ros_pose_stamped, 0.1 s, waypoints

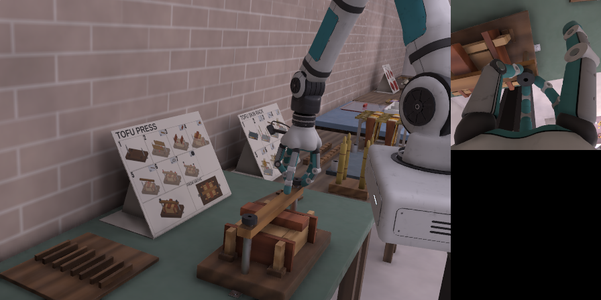R 311 -320 169, 0 0 -100, -99 -13 0, 27, tips 0 -21 146, 89 -29 145, 13 18 146, -13 18 145, -90 -29 145. Base. Camera 272 896 563, 19 -95 -26, -98 -21 7
pose: {position: {x: 0.3112, y: -0.3201, z: 0.1692}, orientation: {x: -0.752, y: 0.659, z: -0.001, w: 0.001}}
gripper: {position: 0.0274}
thumb: {thumb_x: 0.0000, thumb_y: -0.0212, thumb_z: 0.1457}
index: {index_x: 0.0895, index_y: -0.0291, index_z: 0.1449}
middle: {middle_x: 0.0131, middle_y: 0.0177, middle_z: 0.1458}
ring: {ring_x: -0.0125, ring_y: 0.0179, ring_z: 0.1452}
little: {little_x: -0.0898, little_y: -0.0293, little_z: 0.1453}
base: {forward: 0.0000, left: 0.0000, turn_left: 0.000}

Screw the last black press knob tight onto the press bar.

pose: {position: {x: 0.3108, y: -0.3198, z: 0.1699}, orientation: {x: -0.585, y: 0.811, z: -0.001, w: 0.000}}
gripper: {position: 0.0129}
thumb: {thumb_x: 0.0000, thumb_y: -0.0152, thumb_z: 0.1427}
index: {index_x: 0.0891, index_y: -0.0290, index_z: 0.1451}
middle: {middle_x: 0.0091, middle_y: 0.0137, middle_z: 0.1428}
ring: {ring_x: -0.0105, ring_y: 0.0139, ring_z: 0.1432}
little: {little_x: -0.0896, little_y: -0.0292, little_z: 0.1454}
base: {forward: 0.0001, left: 0.0002, turn_left: 0.000}
